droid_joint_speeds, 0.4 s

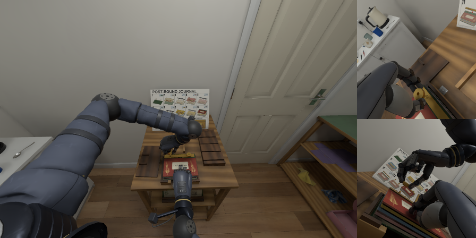R joints -12 0 -54 110 -69 -36 57, 398 121 77, 68 25 -69, 65 24 72, 0, tips 12 49 121, 21 50 125, 3 53 127, -13 46 121, -28 49 109. L joints 92 27 -110 102 81 -107 169, 473 189 114, -1 1 -100, 8 -100 -1, 17, tips 15 -30 124, 24 -61 125, 6 -63 125, -10 -42 56, -22 -42 51. Torso joints 759. Base. Camera 131 28 632, 74 25 -63, 32 -95 0

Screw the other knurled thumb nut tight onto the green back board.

[0.00, 0.00, 0.00, 0.01, 0.02, -0.01, -0.02, 1.00, 0.000, 0.000, 0.000, 0.000, 0.000, 0.000, 0.000, 0.000, 0.000, 0.000, 0.000, 0.000, 0.000, 0.000, 0.000, 0.07, -0.04, -0.11, -0.02, 0.06, 0.10, 0.02, 0.97, 0.000, 0.000, 0.000, 0.000, 0.000, 0.000, 0.000, 0.000, 0.000, 0.000, 0.000, 0.000, 0.000, 0.000, 0.000, -0.005, 0.000, 0.000, 0.000]
